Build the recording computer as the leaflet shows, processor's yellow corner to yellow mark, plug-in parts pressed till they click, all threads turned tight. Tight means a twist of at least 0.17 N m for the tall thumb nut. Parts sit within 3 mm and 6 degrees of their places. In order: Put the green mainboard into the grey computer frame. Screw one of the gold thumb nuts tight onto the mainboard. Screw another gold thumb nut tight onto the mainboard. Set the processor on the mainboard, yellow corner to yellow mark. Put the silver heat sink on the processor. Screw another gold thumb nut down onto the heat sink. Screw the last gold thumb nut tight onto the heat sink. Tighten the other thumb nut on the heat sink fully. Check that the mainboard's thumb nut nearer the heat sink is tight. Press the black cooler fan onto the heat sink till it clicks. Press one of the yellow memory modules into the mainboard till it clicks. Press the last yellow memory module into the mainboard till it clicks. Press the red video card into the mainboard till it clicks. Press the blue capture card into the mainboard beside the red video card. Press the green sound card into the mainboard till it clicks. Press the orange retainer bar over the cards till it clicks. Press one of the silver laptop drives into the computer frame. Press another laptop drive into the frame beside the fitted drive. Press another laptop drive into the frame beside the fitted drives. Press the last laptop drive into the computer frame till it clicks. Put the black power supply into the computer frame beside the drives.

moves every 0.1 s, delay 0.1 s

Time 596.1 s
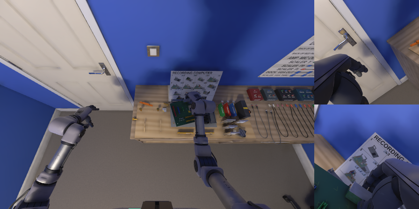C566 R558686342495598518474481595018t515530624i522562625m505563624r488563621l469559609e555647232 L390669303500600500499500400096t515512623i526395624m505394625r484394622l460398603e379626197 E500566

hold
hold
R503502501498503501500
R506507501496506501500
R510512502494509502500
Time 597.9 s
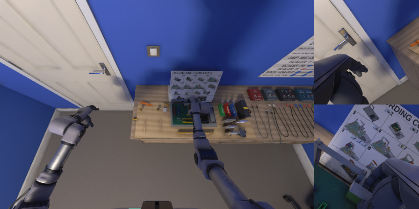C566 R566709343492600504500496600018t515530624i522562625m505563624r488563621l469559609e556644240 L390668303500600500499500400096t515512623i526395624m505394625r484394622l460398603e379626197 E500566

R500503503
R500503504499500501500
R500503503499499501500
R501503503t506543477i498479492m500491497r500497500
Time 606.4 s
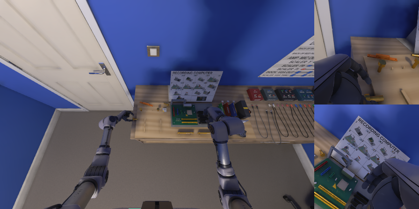C566 R579668301500600500499500600031t515523624i523570625m505570626r487570622l467570609e579648201 L442716316567574491502486401020t515478625i523429626m505456574r489460566l473462560e423649221 E500566

hold
hold
L500508500500500499500
L499515501500501498500
L499518501
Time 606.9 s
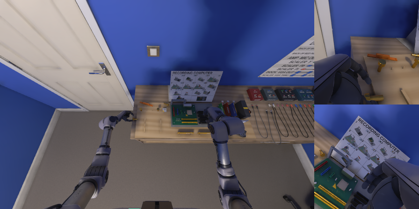C566 R579668301500600500499500600031t515523624i523570625m505570626r487570622l467570609e579648201 L442717316567574491502486401020t515478625i523429626m505456574r489460566l473462560e423649222 E500566

L499517501
L501516499
L500513500
L500508500
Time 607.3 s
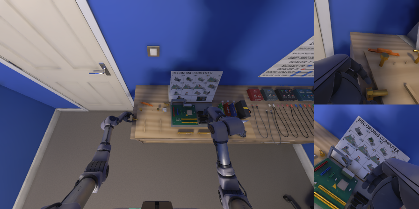C566 R579668301500600500499500600031t515523624i523570625m505570626r487570622l467570609e579648201 L441724316568573491501486401020t515478625i523429626m505456574r489460566l473462560e423648227 E500566

hold
hold
Lt500496500i500503500
Lt500492500i499506500
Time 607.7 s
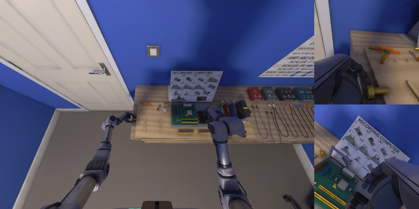C566 R579668301500600500499500600031t515523624i523570625m505570626r487570622l467570609e579648201 L441726316568573491501486401020t515478625i523429626m505456574r489460566l473462560e424647228 E500566

hold
Lt500494500i499506500
Lt500495500i499506500
Lt501494498i500506498
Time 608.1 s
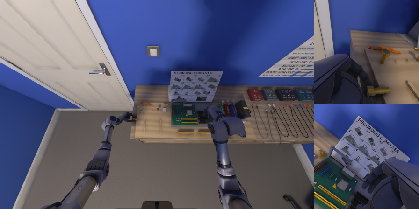C566 R579668301500600500499500600031t515523624i523570625m505570626r487570622l467570609e579648201 L441726316568573491501486401011t515471625i522435626m505456574r489460566l473462560e424647228 E500566

Lt502485495i499515495m500500497r500500497l500500498
Lt503476491i498523490
Lt503474490i498524489m500500497r500500497l500500497
Li498526489m500500497r500500497
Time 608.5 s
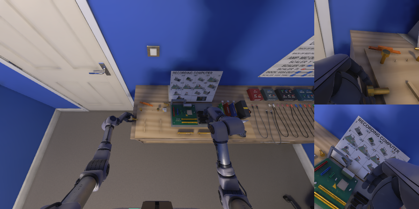C566 R579668301500600500499500600031t515523624i523570625m505570626r487570622l467570609e579648201 L441726316568573491501486401008t514469624i522437626m505456572r489460564l473462558e424647228 E500566

Lt506475491i498525489m500500497r500500497l500500498
Lm500500497r500500497l500500498
Lm500500497r500500497l500500498
L500499500
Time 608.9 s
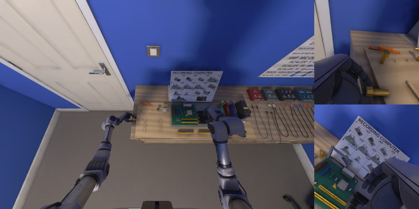C566 R579668301500600500499500600031t515523624i523570625m505570626r487570622l467570609e579648201 L441726316568573491501486401007t511469624i522437625m505456568r489460560l473462556e424647228 E500566

L500493500t508474490m500500497r500499498l500499498
L500484500
L499474500
L500466501t508475490m500499498r500499498l500499498
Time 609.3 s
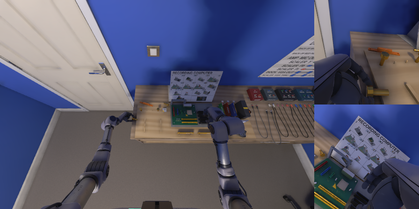C566 R579668301500600500499500600031t515523624i523570625m505570626r487570622l467570609e579648201 L441723316568573491501486401007t512469624i522437625m505456565r488459558l473462553e423648226 E500566

L500463501
L500465500
L500474500
L500482500
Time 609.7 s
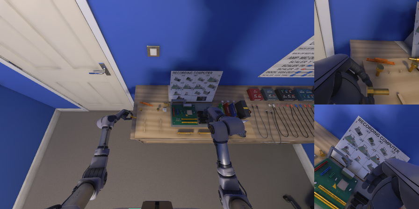C566 R579668301500600500499500600031t515523624i523570625m505570626r487570622l467570609e579648201 L441709316567573491501486401007t513469624i522437625m505455563r488458556l472461551e422649219 E500566

L500492500
hold
Lt508474491i498525489r500499500l500499499
hold
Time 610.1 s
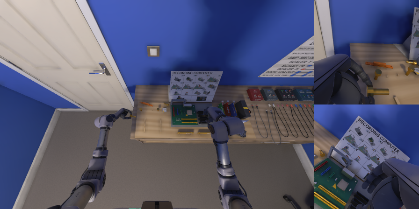C566 R579668301500600500499500600031t515523624i523570625m505570626r487570622l467570609e579648201 L441704316568573491501486401007t513469624i522437625m505455563r488458556l472461551e421649217 E500566

hold
B501496496
B503487489
B506476482
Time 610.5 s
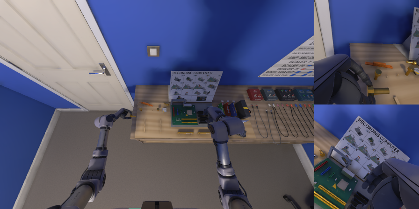C566 R580669301500600500500500600031t515523624i523570625m505570626r487570622l467570609e579648201 L442704316568573490501486401008t514469624i522437625m505455563r488457556l472460550e421649218 E500566

B509466474
B510458467
B512450461
B513443456
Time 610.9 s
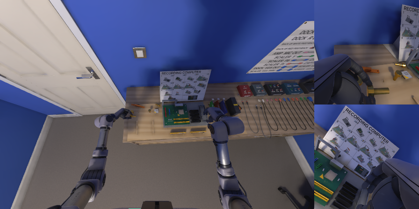C566 R580671306500600500499500600031t515523624i523570625m505570626r487570622l467570609e583650205 L442706321568573491501486401008t514469624i522437625m505455563r488457556l472460550e425651224 E500566

R501500500 B514438452
B514434448
B515432447
B515432447
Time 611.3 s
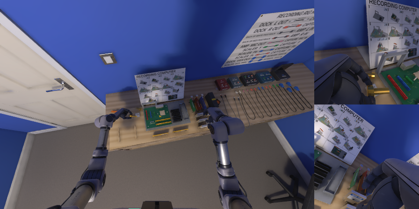C566 R589672300500600500501500600031t515523624i523570625m505570626r487570622l467570609e587651199 L451708317568573490500486401008t514469624i522437625m505455563r488457556l472460550e429653219 E500566

B515432446
B514433447
B513437451
B513441454
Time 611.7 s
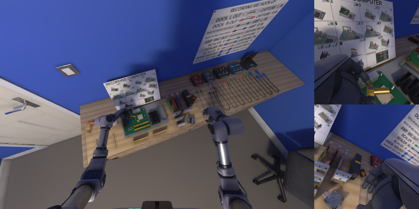C566 R589671302500600500500500600031t515523624i523570625m505570626r487570622l467570609e588650201 L451707318568573490500486401008t514469624i522437625m505455563r488457556l472460550e430652219 E500566

B512448459
B511455465
B509463471
B507474479
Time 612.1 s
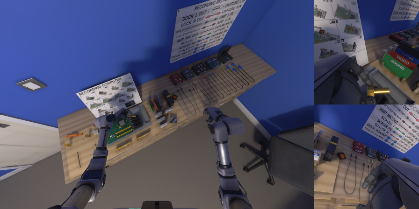C566 R590672303500600500498500600031t515523624i523570625m505570626r487570622l467570609e590651203 L452707317568573491502486401008t514469624i522437625m505455563r488457556l472460550e432652219 E500566

B504483486
hold
hold
hold
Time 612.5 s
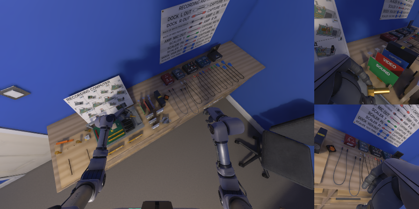C566 R588670306500600500499500600031t515523624i523570625m505570626r487570622l467570609e588649206 L451706321568573491501486401008t514469624i522437625m505455563r488457556l472460550e429650222 E500566

hold
hold
hold
L497500496499499503500
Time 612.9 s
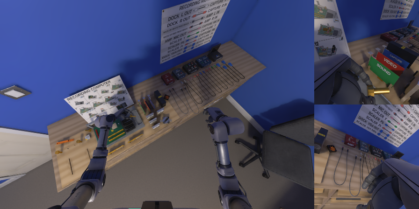C566 R588670306500600500499500600031t515523624i523570625m505570626r487570622l467570609e588649206 L450705321568573491501486401008t514469624i522437625m505455563r488457556l472460550e429650223 E500566

L493499492498497507500
L488499487498495511500
L485498483497494514500
L483498480496494516500
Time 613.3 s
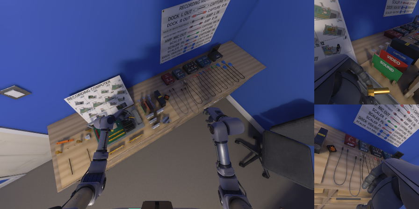C566 R588670306500600500499500600031t515523624i523570625m505570626r487570622l467570609e588649206 L447705318561579492507485401008t514469624i522437625m505455563r488457556l472460550e430651218 E500566

L483497481496493517500
L482498480496493518500
L483499480496493518500t508473490
L482499479496493518500
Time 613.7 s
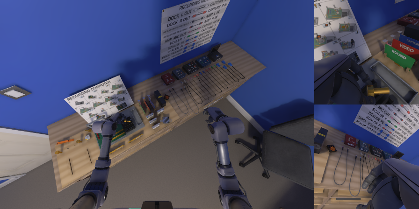C566 R588670306500600500499500600031t515523624i523570625m505570626r487570622l467570609e588649206 L439705310542591492520483404008t514469624i522437625m505455563r488457556l472460550e434652209 E500566

L482498480496493517500
L482499480496493518500
L483499480496493518500t504473490
L483500480495493518500
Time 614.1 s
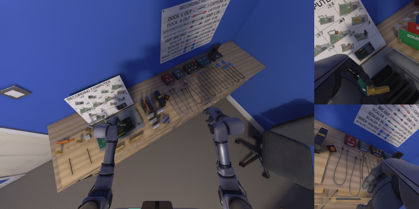C566 R588670306500600500499500600031t515523624i523570625m505570626r487570622l467570609e588649206 L430704301518598491535485407008t517470625i522437625m505455563r488457556l472460550e441653202 E500566

L482500480495493518500
L482500481496493518500
L483500480496493517500
L482500480495493518500
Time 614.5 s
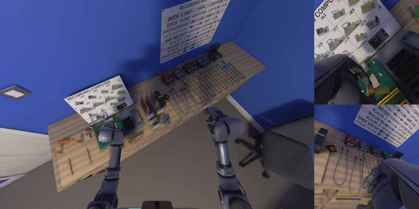C566 R588670306500600500499500600031t515523624i523570625m505570626r487570622l467570609e588649206 L422704293494599486547490412008t515470625i522437625m505455563r488457556l472460550e447653198 E500566

L482501481495493518500
L483501481496493518500
L482501480496493518500
L482501480496493518500
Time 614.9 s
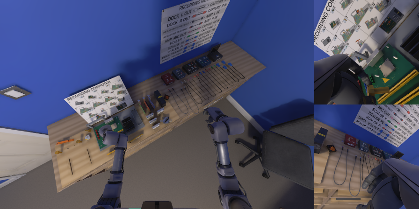C566 R588670306500600500499500600031t515523624i523570625m505570626r487570622l467570609e588649206 L413704284472593478558498418008t515470625i522437625m505455563r488457556l472460550e451652194 E500566

L482501481496493518500
L482501481496493517500
L481500481496493518500
L481500481496493518500
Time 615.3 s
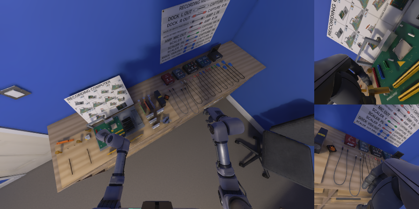C566 R588670306500600500499500600031t515523624i523570625m505570626r487570622l467570609e588649206 L405704276452582469565510425008t515470625i522437625m505455563r488457556l472460550e451652192 E500566

L482502481496493517500
L483505483496494515500
L486507486497495513500
L492511492498496508500
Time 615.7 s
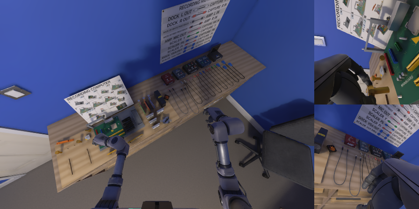C566 R588670306500600500499500600031t515523624i523570625m505570626r487570622l467570609e588649206 L397704267437567460568522430008t515470625i522437625m505455563r488457556l472460550e448652192 E500566

L497514497
L499509499
hold
L500500500
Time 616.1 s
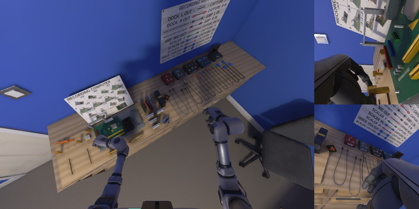C566 R588670306500600500499500600031t515523624i523570625m505570626r487570622l467570609e587649206 L394708265434561456569526432008t515470625i522437625m505455563r488457556l472460550e447652195 E500566

hold
L500500501499500500500
L500501501498500499500
L500502501497500498500
L499502501496500498500
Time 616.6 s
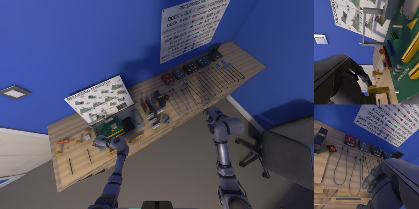C566 R588670306500600500499500600031t515523624i523570625m505570626r487570622l467570609e588649206 L394709265434561456569525432008t515470625i522437625m505455563r488457556l472460550e447652195 E500566

L499502500495500498500
L500502500495500498500
L500502501496500498500
L500504501
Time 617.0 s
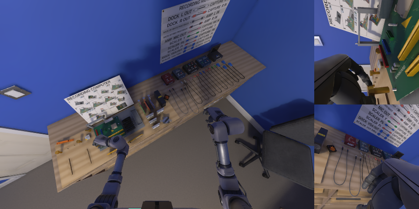C566 R588670306500600500499500600031t515523624i523570625m505570626r487570622l467570609e588649206 L394710265436560452570518430008t515470625i522437625m505455563r488457556l472460550e447653197 E500566

L499505500
L500506500
L500505500t504473490
L500505500
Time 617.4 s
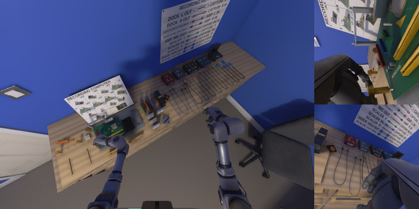C566 R588670306500600500499500600031t515523624i523570625m505570626r487570622l467570609e588649206 L394712265437560450570516430008t515470625i522437625m505455563r488457556l472460550e447653198 E500566

L500505499
L500503500
hold
hold
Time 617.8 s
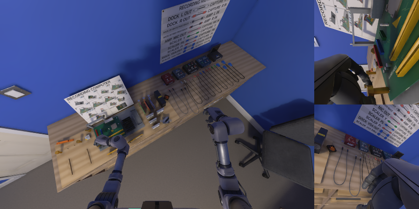C566 R588670306500600500499500600031t515523624i523570625m505570626r487570622l467570609e587649206 L394713265437560451570516430008t514469624i522437625m505455563r488457556l472460550e447653199 E500566

Lt503485495i499514495
Lt500499500i500501500
Lt500501500i500499500
hold
Lt501500500i500499500
Lt500501500
Lt500504500i500496500
Lt501508500i501493500m500501505r500502504l500502504
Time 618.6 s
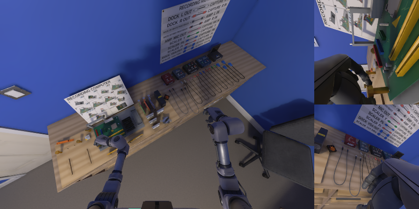C566 R588670306500600500499500600031t515523624i523570625m505570626r487570622l467570609e588649206 L394713265437560451570516430012t514472625i522435626m505455563r488457556l472460550e447653199 E500566

Lt501505500m500502507r500501505l501503505
Li500498500m500502507r500500506l501502506
Li500501500m500500506r500501506l500501505
Lt500499500m500499504
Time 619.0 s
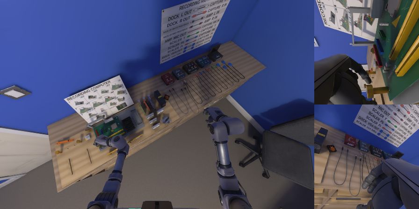C566 R588670306500600500499500600031t515523624i523570625m505570626r487570622l467570609e588649206 L394713265437560450570516430020t515478625i523429626m505458570r488458562l473463556e447653199 E500566

L499499500502501496500m500499503r500501503l500500502
L498497498508502488500
L497495497513503482500
L497496497515503480500
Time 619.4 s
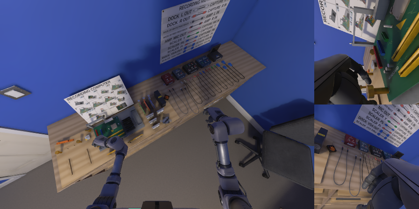C566 R588670306500600500499500600031t515523624i523570625m505570626r487570622l467570609e588649206 L394713265443570456570513430019t515477625i523430626m505456574r489460565l473463559e446652195 E500566

L497497498515503480500
L497498497515502479500
L496499497515502479500
L496499497515502479500
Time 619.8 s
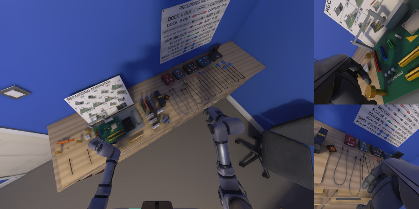C566 R588670306500600500499500600031t515523624i523570625m505570626r487570622l467570609e588649206 L393713265467591476571507430019t515477625i523430626m505456574r489460565l473463559e437648182 E500566

L496499497515501479500
L496499497515500479500
L497500498512500483500t501496500i500503500
L498500499506501491500t500494500i499505500
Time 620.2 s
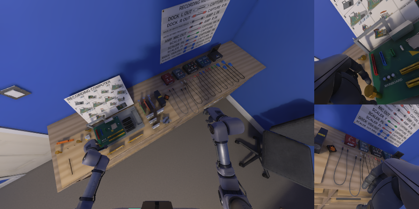C566 R588670306500600500499500600031t515523624i523570625m505570626r487570622l467570609e588649206 L393713264495600496571501429019t515477625i523430626m505456574r489460565l473463559e421640172 E500566

L500500500t500494500i499505500
Lt500494500i500505500
L499500500500510500500t500495500i499506500
L499500501500530500500t501497499i500504499
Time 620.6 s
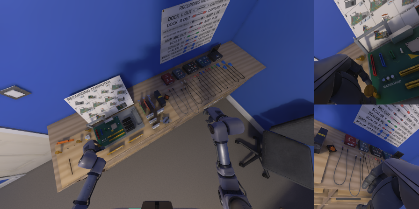C566 R588670306500600500499500600031t515523624i523570625m505570626r487570622l467570609e588649206 L393713264500600500570500428010t515471625i522435626m505456574r489460565l473463559e416637170 E500566

L498500500500545500500t501492497i499509497m500500498r500500499l500500499
L499500500500548500500t501486495i499513495m500500497r500500497l500500497
L499500501500545500500t500486495i499514495m500500497
L499500501500542499500t501486496i499515495m500500497r500500497l500500498
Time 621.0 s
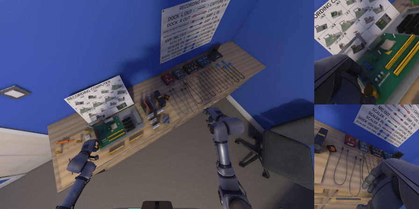C566 R588670306500600500499500600031t515523624i523570625m505570626r487570622l467570609e588649206 L393713265500600499517499401008t515470624i522436626m505456572r489459564l473463557e403628169 E500566

L499500501500540499500m500500497r500500497l500500498
L499500501500538500500m500500497l500500498
L499500501500539500500m500500497r500500497l500500498
L500500501499539499500
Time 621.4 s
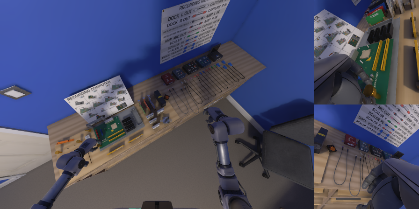C566 R588670306500600500499500600031t515523624i523570625m505570626r487570622l467570609e588649206 L393713265499600500461500408008t515470624i522436625m505456568r489459560l473463555e388619176 E500566

L500499501499541499500m500500497r500499497l500499498
L501499501499547499500
L501499501500553499500m500500497r500499498l500499498
L501499501500554499500
